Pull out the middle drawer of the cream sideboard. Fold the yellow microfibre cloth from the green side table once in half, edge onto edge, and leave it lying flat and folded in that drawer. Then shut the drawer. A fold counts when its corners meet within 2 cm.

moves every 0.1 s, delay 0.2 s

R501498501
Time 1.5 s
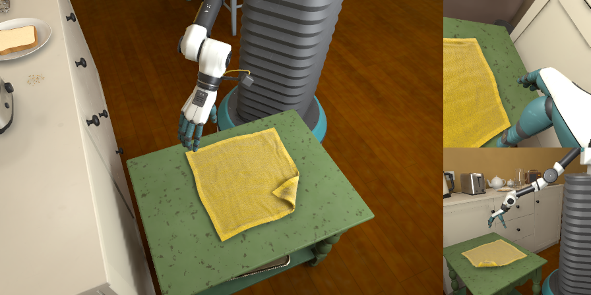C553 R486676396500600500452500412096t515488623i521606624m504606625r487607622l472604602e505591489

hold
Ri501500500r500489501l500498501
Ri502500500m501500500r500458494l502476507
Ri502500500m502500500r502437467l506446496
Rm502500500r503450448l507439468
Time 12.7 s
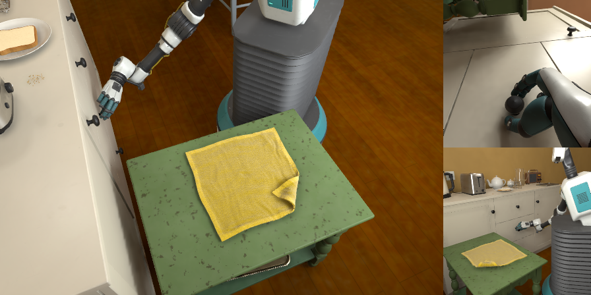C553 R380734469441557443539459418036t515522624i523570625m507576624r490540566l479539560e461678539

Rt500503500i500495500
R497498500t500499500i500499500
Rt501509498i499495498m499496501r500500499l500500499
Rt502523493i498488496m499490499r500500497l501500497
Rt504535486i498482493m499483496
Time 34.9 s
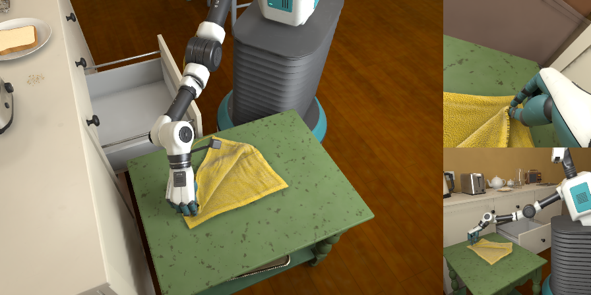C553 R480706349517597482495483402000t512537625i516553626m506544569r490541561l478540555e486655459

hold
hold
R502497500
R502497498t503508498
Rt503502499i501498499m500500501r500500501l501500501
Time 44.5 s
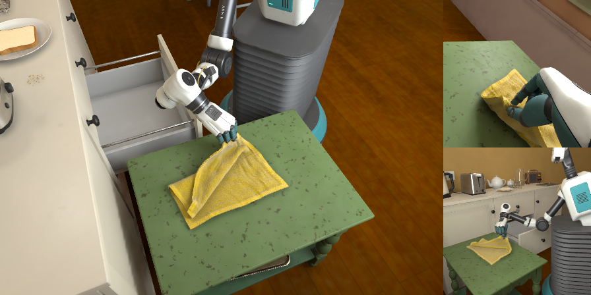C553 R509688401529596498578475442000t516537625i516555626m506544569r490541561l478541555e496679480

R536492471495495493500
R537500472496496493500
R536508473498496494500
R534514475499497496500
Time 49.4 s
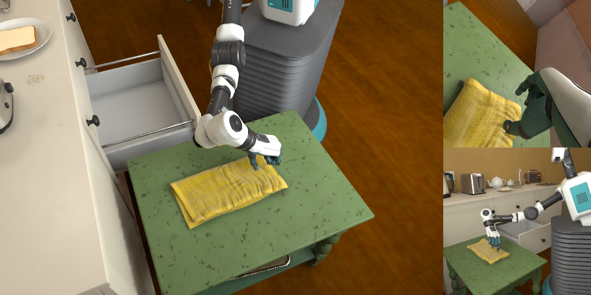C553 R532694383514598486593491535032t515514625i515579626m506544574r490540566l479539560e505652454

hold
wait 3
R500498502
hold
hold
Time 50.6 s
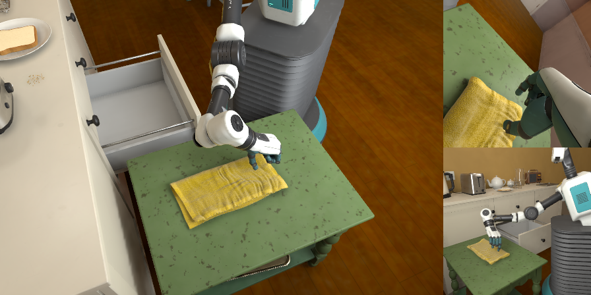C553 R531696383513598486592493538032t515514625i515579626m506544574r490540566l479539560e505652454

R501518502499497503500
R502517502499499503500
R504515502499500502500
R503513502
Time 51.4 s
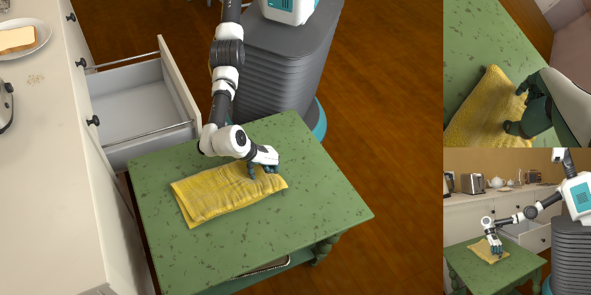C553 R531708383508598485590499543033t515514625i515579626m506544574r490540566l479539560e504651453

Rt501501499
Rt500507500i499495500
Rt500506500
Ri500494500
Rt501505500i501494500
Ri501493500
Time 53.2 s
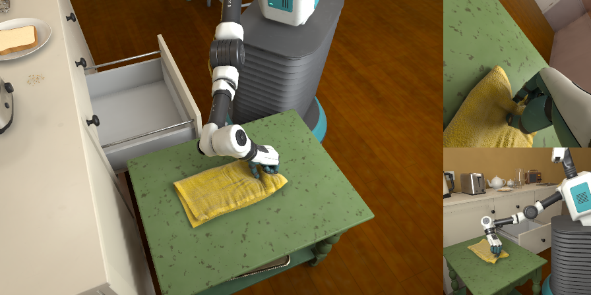C553 R531708383509598484590499543009t514527625i516557626m506544574r490540566l479539560e504651453

Rt501506499
Rt502511498i502490497m500500498r500500498l500500498
Rt502515496i502486495m500500497r500500497
Rt502515496m500500497l501500497
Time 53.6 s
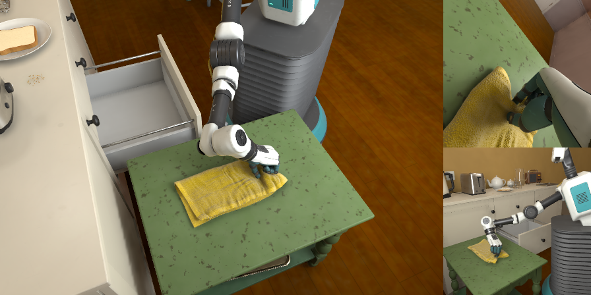C553 R531708383509598484590499543005t514529625i517554626m506544574r490540566l479539559e504651453

Rt502515496i502486495m500500497r500500497
Rm500500497r500500497l501501498
Rm500500497l501500498
Rm500500497r500500497l500500498
Rm500500497l500500498
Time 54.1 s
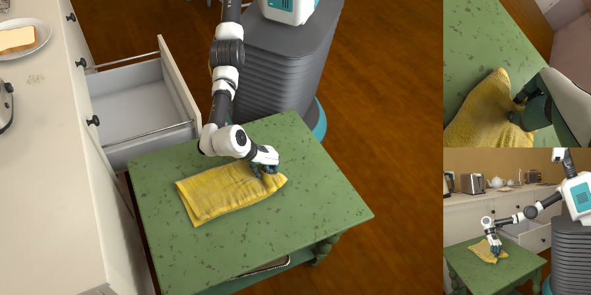C553 R531708383509598484590499543002t514531625i516552626m506544569r490540562l479540556e504651453

R500495502500500501500m500500497r500501497l500500498e499492500
R500487502m500500497l500501498e497477499
R501484502r500501498l500501498e494462496
Rt502515496m500501498r500501498e492461494
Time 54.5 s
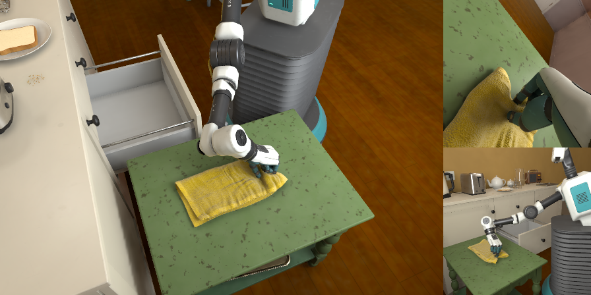C553 R531707383508598485590499543002t514531625i516552626m506544565r490540559l479540553e504648453

R501498504l500501499
Rr500501499l500501499
R501500502500500499500i502486495r500502499
hold
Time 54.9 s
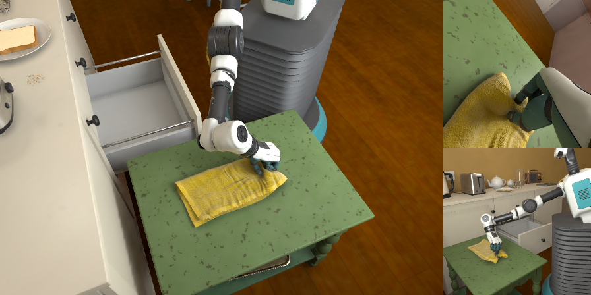C553 R531705383508599485590500543002t514532625i516552626m506545563r490541556l478541551e503640452

R501497502
hold
R500495502t502516496
R496489501i502486495
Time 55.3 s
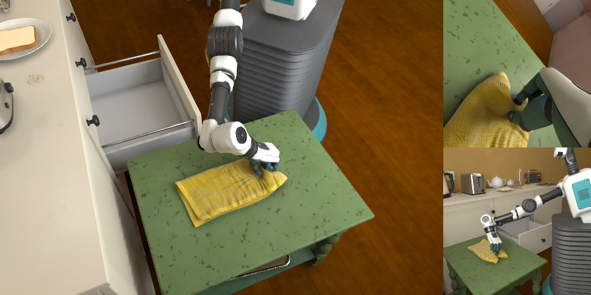C553 R531705383509598485590499543002t514531625i517551626m506545563r490543556l478542551e502639452

R493480500501500500500
R489472499t502516495
R487466499502499499500
R486464499
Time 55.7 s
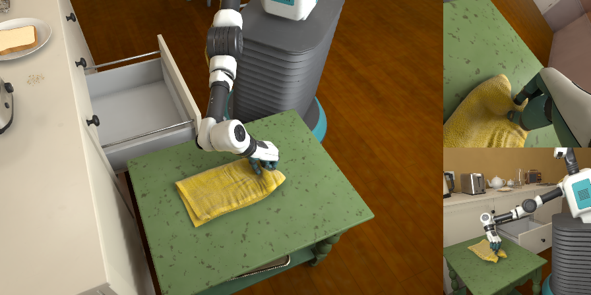C553 R529701382509599485590498543002t514532625i516552626m506545563r490543556l478542551e502638452

R487465499
R489471500501500500500
R492478501
R496487501
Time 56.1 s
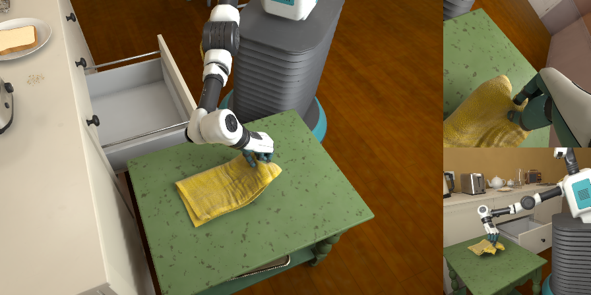C553 R524688381510599487590497543002t514532625i516552626m506545563r490543556l478542551e499633450

R500494502
R501497502
hold
hold
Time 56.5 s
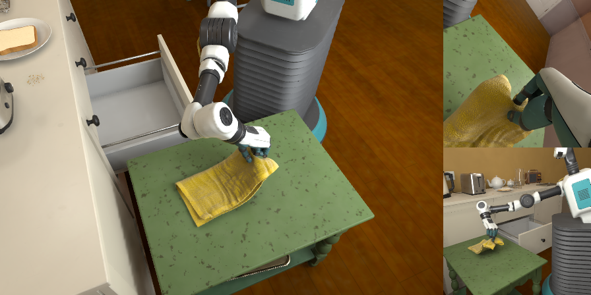C553 R522684381510599487590497543002t514532625i516552626m506545563r490543556l478542551e498631450

hold
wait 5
R495491502500503498500
R489482501500506497500
R480473501500510496500
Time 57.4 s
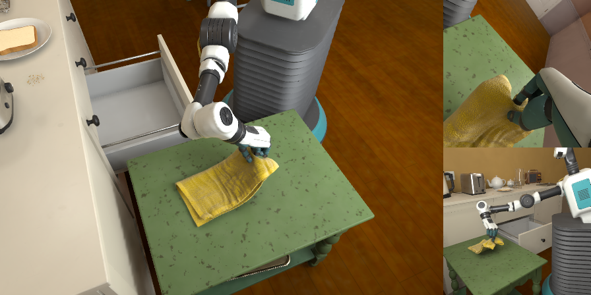C553 R522684381510599488590496543002t514532625i516552626m506545563r490543556l478542551e498632450

R475467501500512495500
R471464502499514494500
R470463502499515495500
R470465504499516495500
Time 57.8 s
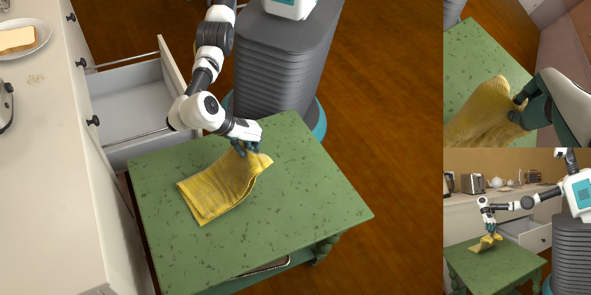C553 R514674380514598486595491531001t513532625i517551626m506545563r490543556l478542551e493636453

R470467506499517496500
R469471509499518496500
R469474511500519497500
R469476514501519497500
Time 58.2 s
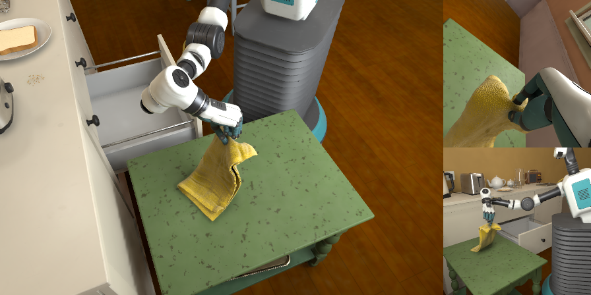C553 R502661381517597480598485509001t512532625i517551626m506545563r490543556l478542551e486641457

R469477517502519497500
R470478519502518498500
R471480521503518498500
R473481522503517499500
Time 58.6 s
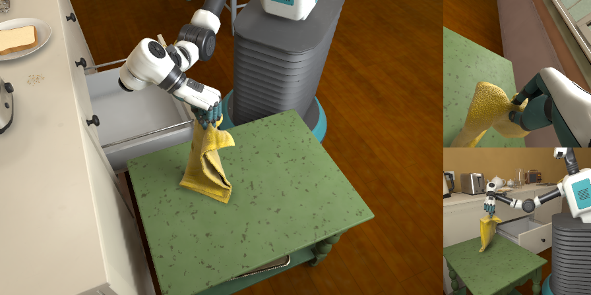C553 R489652387516596478597481484000t511532625i517551625m506545563r490543556l478542551e478646463

R476483521503516499500
R482485517502512500500
R487489513501509500500
R494494507i502487495
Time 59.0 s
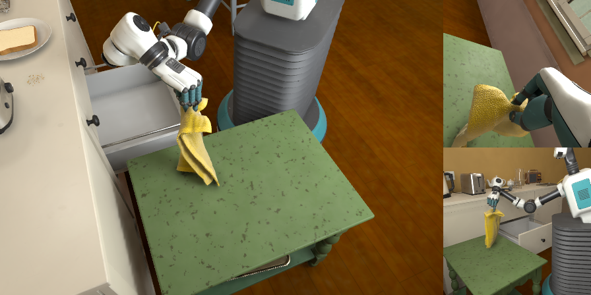C553 R479645395512597478590480462000t510532625i517550625m506545563r490543556l478542551e471649469

hold
Rt506516496
R501498500501500501500i502487495
hold
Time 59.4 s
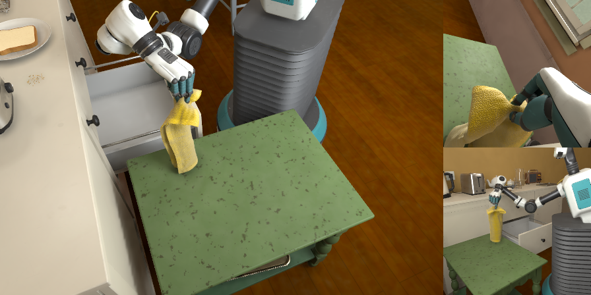C553 R476644397511597478588480457000t510532625i517550625m506545563r490543556l478542551e469649470

hold
R502499501
hold
R502494501499500500500
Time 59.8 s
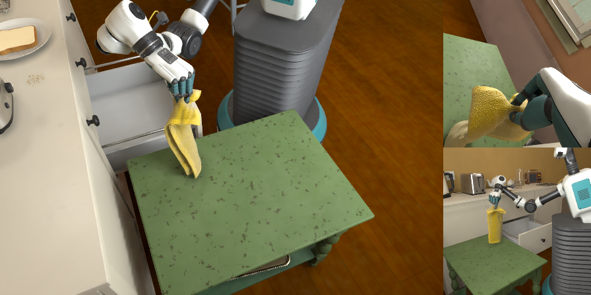C553 R476644397510597479588481457000t509532625i517550625m506545563r490543556l478542551e469649470

R501485501t506517496e500486502
R501475501e502473504
R501471501499500501500i503486495e504465506
R502479501e505468508
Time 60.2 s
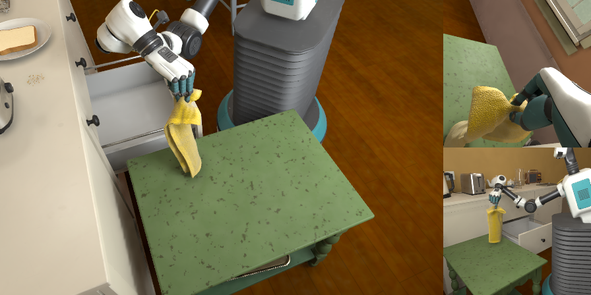C553 R476641397511597478588481457000t509532625i517550625m506545563r490543556l478542551e469645470

R501490500501500500500e504479506
R501499499
Ri493489495
hold
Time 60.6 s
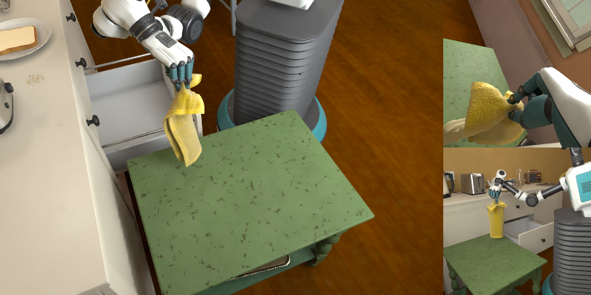C553 R476633398510597478588481457000t512535625i526548625m506545563r490543556l478542551e471636473

R501496501
Ri502486494
R501497501
hold
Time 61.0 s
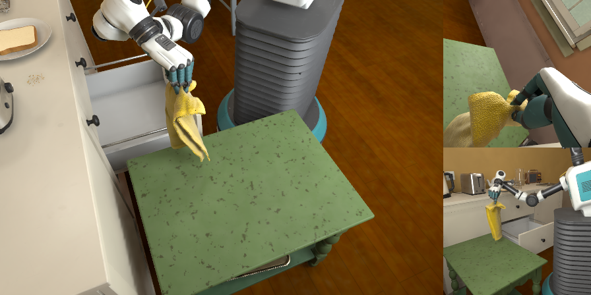C553 R476634397510597478588481457000t507535624i517549625m506545563r490543556l478542551e471636473

hold
hold
hold
hold
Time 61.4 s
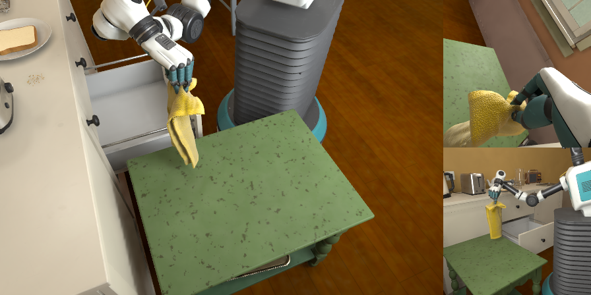C553 R476634397510597478588481457000t507535624i517549625m506545563r490543556l478542551e471636473

hold
hold
hold
hold
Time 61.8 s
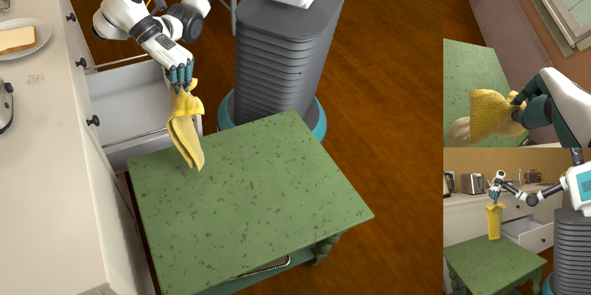C553 R476634397510597478588481457000t507535624i517549625m506545563r490543556l478542551e471636473

hold
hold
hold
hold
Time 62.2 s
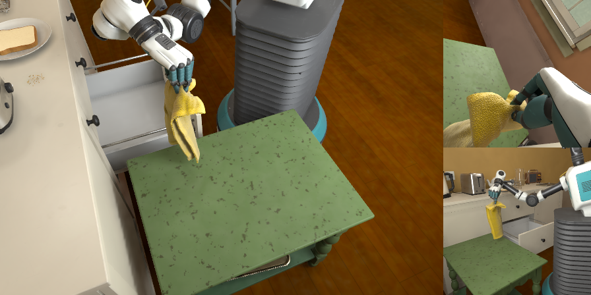C553 R476634397510597478588481457000t507535624i517549625m506545563r490543556l478542551e471636473

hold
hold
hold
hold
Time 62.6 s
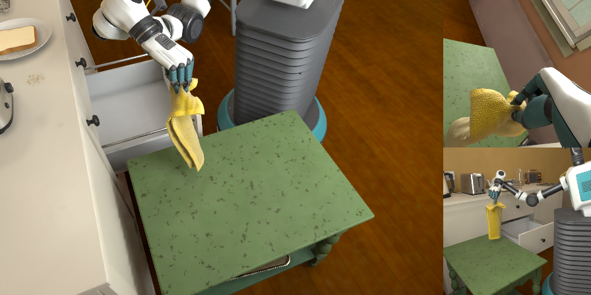C553 R476634397510597478588481457000t507535624i517549625m506545563r490543556l478542551e471636473

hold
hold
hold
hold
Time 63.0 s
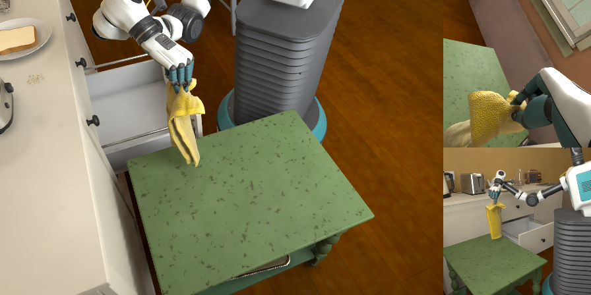C553 R476634397510597478588481457000t507535624i517549625m506545563r490543556l478542551e471636473

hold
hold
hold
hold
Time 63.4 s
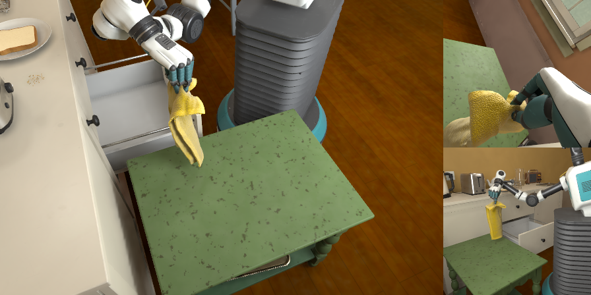C553 R476634397510597478588481457000t507535624i517549625m506545563r490543556l478542551e471636473

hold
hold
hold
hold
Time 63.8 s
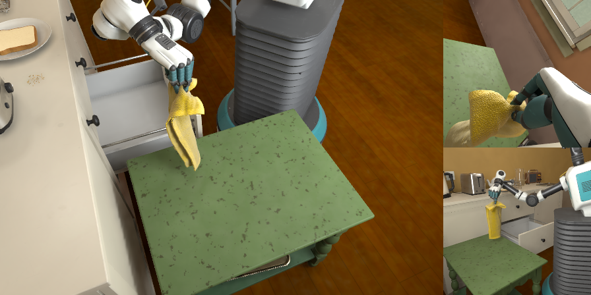C553 R476634397510597478588481457000t507535624i517549625m506545563r490543556l478542551e471636473

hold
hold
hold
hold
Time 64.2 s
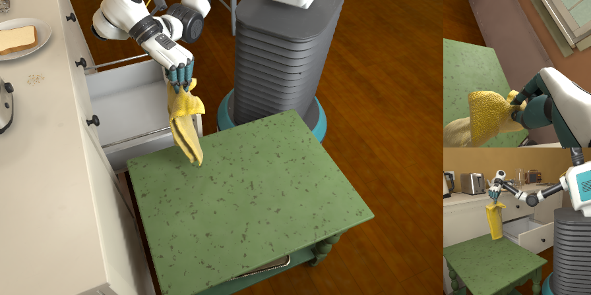C553 R476634397510597478588481457000t507535624i517549625m506545563r490543556l478542551e471636473

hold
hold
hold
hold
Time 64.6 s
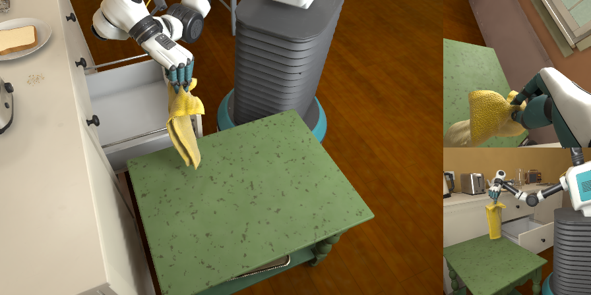C553 R476634397510597478588481457000t507535624i517549625m506545563r490543556l478542551e471636473

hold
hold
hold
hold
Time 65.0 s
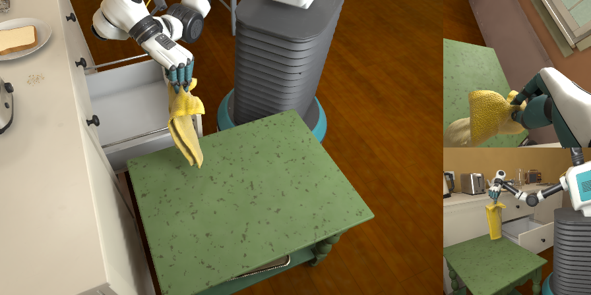C553 R476634397510597478588481457000t507535624i517549625m506545563r490543556l478542551e471636473

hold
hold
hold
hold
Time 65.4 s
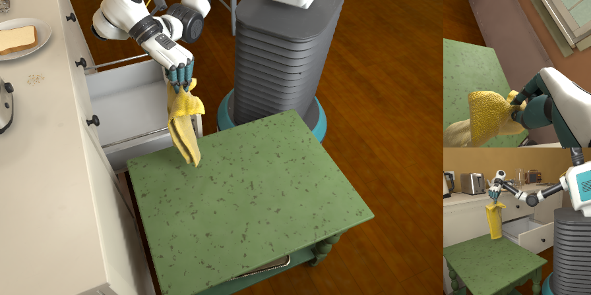C553 R476634397510597478588481457000t507535624i517549625m506545563r490543556l478542551e471636473

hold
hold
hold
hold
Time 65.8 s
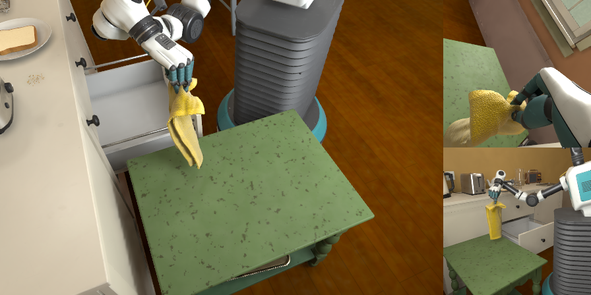C553 R476634397510597478588481457000t507535624i517549625m506545563r490543556l478542551e471636473

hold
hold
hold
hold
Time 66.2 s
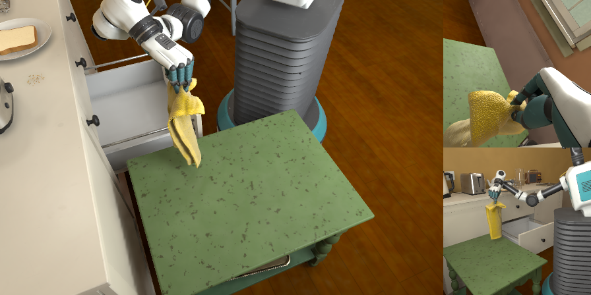C553 R476634397510597478588481457000t507535624i517549625m506545563r490543556l478542551e471636473

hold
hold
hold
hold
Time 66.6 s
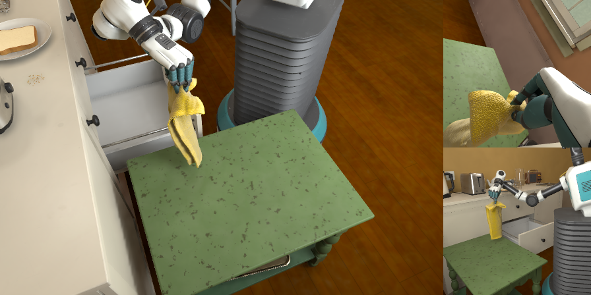C553 R476634397510597478588481457000t507535624i517549625m506545563r490543556l478542551e471636473

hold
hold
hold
R499498502500501500500
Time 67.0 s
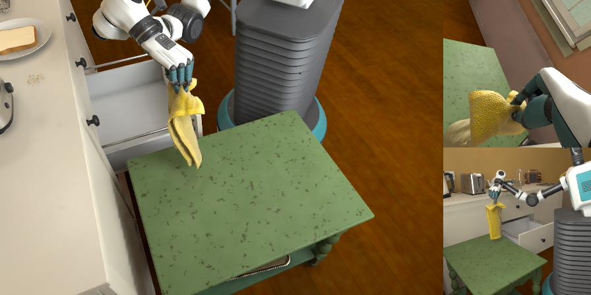C553 R476634397510597478588481457000t507535624i517549625m506545563r490543556l478542551e471636473

R496498503500502500500
R490498505501504500500
R486498507501505500500
R480498511502507500500
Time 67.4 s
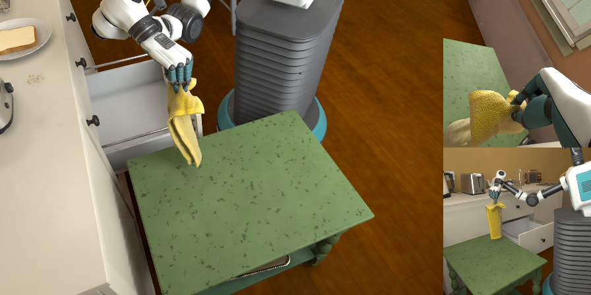C553 R474634398510597478588481456000t507535624i517549625m506545563r490543556l478542551e470636474

R474498514502509500500
R467498518502512499500
R462498522502513499500
R459497527503514500500t509514496
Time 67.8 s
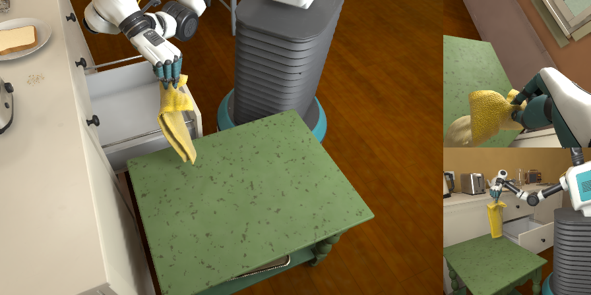C553 R466634402508598479582482446000t507535624i517549625m506545563r490543556l478542551e463637479

R458497530503515500500
R458498534504516499500
R459498537504516499500
R462498540504515499500
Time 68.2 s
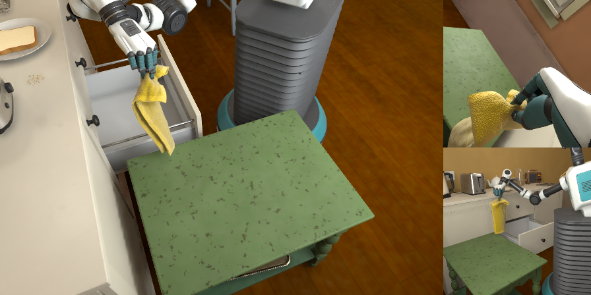C553 R449634412505598482570483431000t506535624i517549625m506545563r490543556l478542551e453637492

R464499543505514499500
R466500546506513498500
R468501548507513498500
R470504550507513498500
